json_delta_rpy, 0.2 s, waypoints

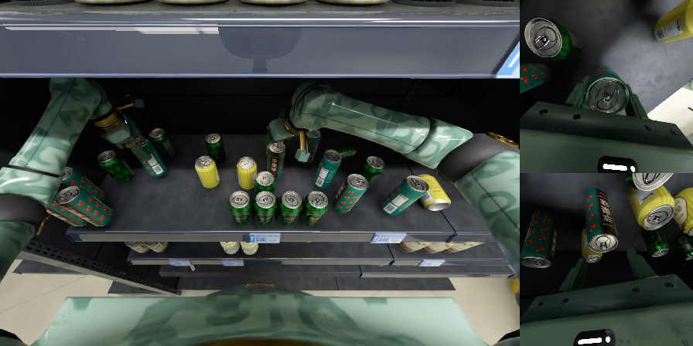R 516 -55 180, 52 25 -82, -42 91 1, 71. L 514 383 132, 12 -17 -98, -85 -52 -1, 57. Base. Head 0 50. Camera 89 1 525, 64 0 -77, 0 -100 0

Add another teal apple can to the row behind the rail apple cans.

{"right": {"position": {"x": 0.2, "y": -1.3, "z": 0.1}, "rotation": {"roll": 0.0, "pitch": -0.1, "yaw": 0.0}}, "left": {"position": {"x": -20.0, "y": 18.7, "z": 1.4}, "rotation": {"roll": -0.5, "pitch": 0.1, "yaw": 19.0}, "grip": 0.43}, "base": {"forward": 0.6, "left": -0.4, "turn_left": 0.0}, "head": {"pan": -0.1, "tilt": 0.0}}
